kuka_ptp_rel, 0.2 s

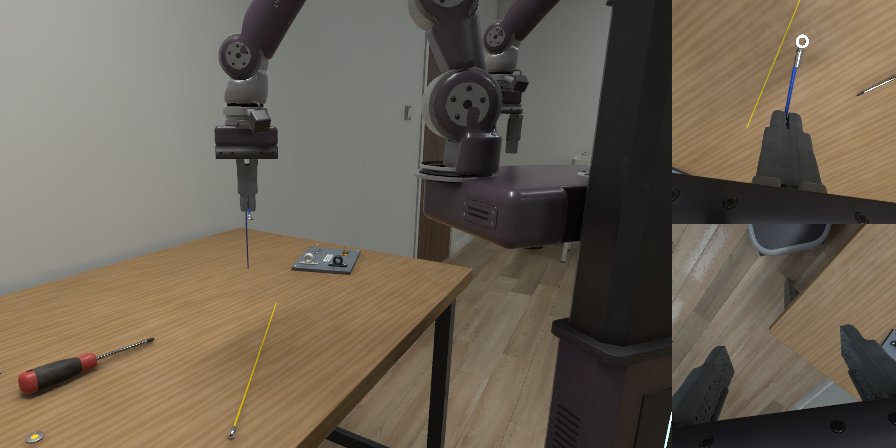R joints -31 -5 14 127 0 44 31, 281 -56 318, 0 0 -100, 0 100 0, 94. L joints 67 13 20 114 -1 34 -73, 188 494 243, -1 1 -100, 13 99 1, 1. Torso joints 779. Base. Camera -565 626 388, 91 -35 -23, -35 -94 1

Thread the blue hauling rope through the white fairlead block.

L: PTP_REL {A1 -4.97, A2 -0.63, A3 0.29, A4 0.57, A5 0.03, A6 -0.28, A7 20.39}
L: GRIP(0.0)
